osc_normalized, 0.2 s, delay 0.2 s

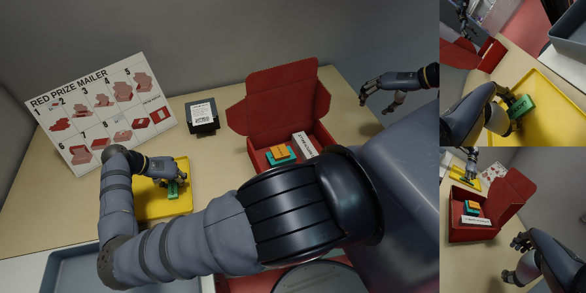R 429 -251 146, 18 17 -97, 70 66 25, 52, tips 14 14 125, 21 80 126, 4 81 125, -13 81 121, -27 83 110. L 470 411 21, 17 -3 -98, 16 99 0, 27, tips 15 -25 124, 24 -67 125, 6 -68 125, -10 -40 63, -21 -40 57. Base. Camera -65 307 739, 66 -9 -75, -28 -95 -13

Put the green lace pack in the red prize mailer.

[0.000, 0.000, 0.000, 0.000, 0.000, 0.000, -0.08, 0.000, 0.000, 0.000, 0.000, 0.000, 0.000, 0.000, 0.000, 0.000, 0.000, 0.000, 0.000, 0.000, 0.000, 0.000, -0.002, -0.017, 0.269, 0.000, 0.000, 0.000, 0.74, 0.000, 0.000, 0.000, 0.000, 0.000, 0.000, -0.002, 0.006, 0.000, 0.000, 0.001, -0.016, 0.000, -0.007, -0.007, 0.000, 0.000, 0.000]
